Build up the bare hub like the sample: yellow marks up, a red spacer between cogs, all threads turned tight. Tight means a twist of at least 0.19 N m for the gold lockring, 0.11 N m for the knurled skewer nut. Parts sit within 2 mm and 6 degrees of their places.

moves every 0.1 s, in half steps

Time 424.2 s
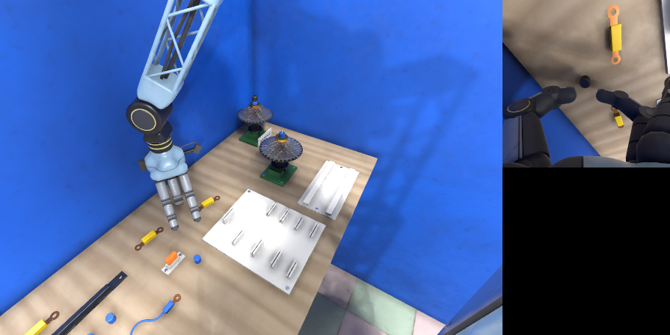C541 R442638383500600500544500410030t500472658i530625657m500526660r470624657e510476368

R502536501
R502530501
R500522500
hold
R500504500
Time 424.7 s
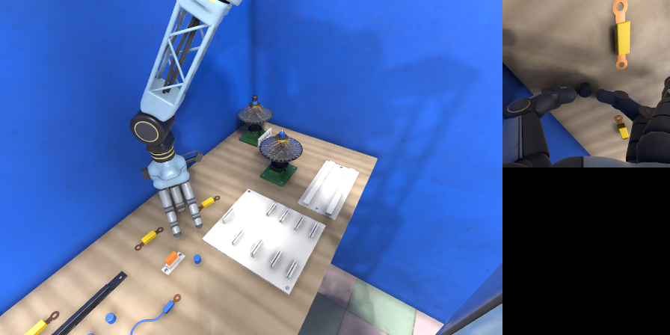C541 R442645383500600500544500410030t500472658i530625657m500526660r470624657e509482367

hold
hold
Rt500504500m500498500
Rt500507500m500495500
R502498499m500495500
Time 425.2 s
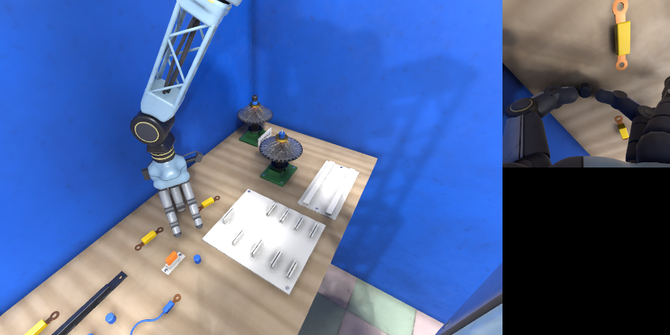C541 R442645383500600500544500410024t500476658i530625657m500523660r470624657e509482367

Rm500495500
Rm500495500
Rt500502500m500495500
Rt500503500m500495500
Rt500499499m500498499
Rt500501498i500496504m500496497r500497502
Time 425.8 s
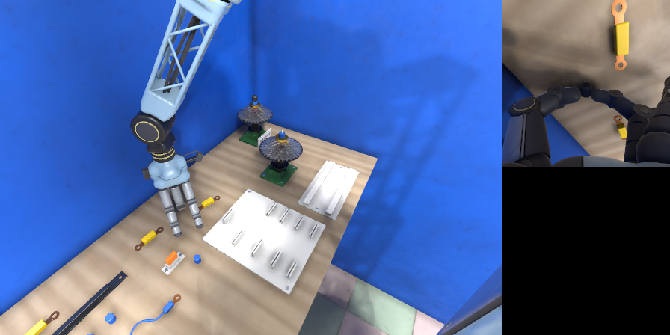C541 R442645383500600500544500410016t500479659i530625657m500518661r470624657e509482367

Ri500493506r500494505
Rt500504498i500493506m500495498r500493506
Ri500492506r500492506
Ri500492506r500492506
Ri500492506m500495498r500492506
